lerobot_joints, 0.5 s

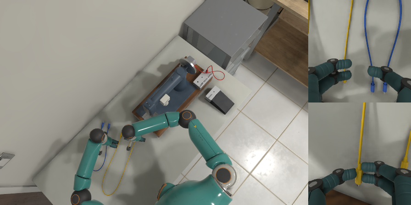R joints 94 29 -70 84 78 -91 30, 494 7 828, 0 -3 -100, 73 68 -2, 6, tips 0 -13 129, 12 10 130, -12 10 130. L joints 84 45 -52 84 -104 99 93, 555 150 866, -1 0 -100, 76 65 -1, 27, tips 0 22 129, 12 -21 131, -12 -22 131. Torso joints 434. Base. Camera 182 -14 2295, 28 -13 -95, -56 -83 -6
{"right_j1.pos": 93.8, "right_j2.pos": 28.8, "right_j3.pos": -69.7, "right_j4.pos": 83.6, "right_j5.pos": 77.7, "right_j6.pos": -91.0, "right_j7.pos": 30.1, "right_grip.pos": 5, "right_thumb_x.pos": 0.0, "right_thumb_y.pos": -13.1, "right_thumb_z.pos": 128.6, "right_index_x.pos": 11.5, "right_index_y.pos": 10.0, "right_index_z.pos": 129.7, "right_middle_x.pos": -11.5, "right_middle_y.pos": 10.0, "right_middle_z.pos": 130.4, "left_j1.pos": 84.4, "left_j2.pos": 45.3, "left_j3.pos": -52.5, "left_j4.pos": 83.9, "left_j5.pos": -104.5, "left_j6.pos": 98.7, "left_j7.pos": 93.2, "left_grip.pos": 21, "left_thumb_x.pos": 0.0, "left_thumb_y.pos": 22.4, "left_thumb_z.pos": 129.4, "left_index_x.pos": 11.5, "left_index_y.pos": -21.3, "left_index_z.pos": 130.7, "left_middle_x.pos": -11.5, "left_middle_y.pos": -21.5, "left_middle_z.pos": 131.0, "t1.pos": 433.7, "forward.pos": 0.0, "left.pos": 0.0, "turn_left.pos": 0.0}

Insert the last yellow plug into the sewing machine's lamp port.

{"right_j1.pos": 88.9, "right_j2.pos": 42.1, "right_j3.pos": -66.1, "right_j4.pos": 106.1, "right_j5.pos": 79.2, "right_j6.pos": -92.8, "right_j7.pos": 39.3, "right_grip.pos": 0, "right_thumb_x.pos": 0.0, "right_thumb_y.pos": -5.5, "right_thumb_z.pos": 124.3, "right_index_x.pos": 11.5, "right_index_y.pos": 4.0, "right_index_z.pos": 126.9, "right_middle_x.pos": -11.5, "right_middle_y.pos": 3.0, "right_middle_z.pos": 126.7, "left_j1.pos": 88.1, "left_j2.pos": 33.4, "left_j3.pos": -56.1, "left_j4.pos": 74.9, "left_j5.pos": -107.8, "left_j6.pos": 96.6, "left_j7.pos": 96.6, "left_grip.pos": 21, "left_thumb_x.pos": 0.0, "left_thumb_y.pos": 22.4, "left_thumb_z.pos": 129.4, "left_index_x.pos": 11.5, "left_index_y.pos": -21.2, "left_index_z.pos": 130.8, "left_middle_x.pos": -11.5, "left_middle_y.pos": -21.4, "left_middle_z.pos": 131.1, "t1.pos": 433.8, "forward.pos": 0.0, "left.pos": -0.1, "turn_left.pos": 0.0}
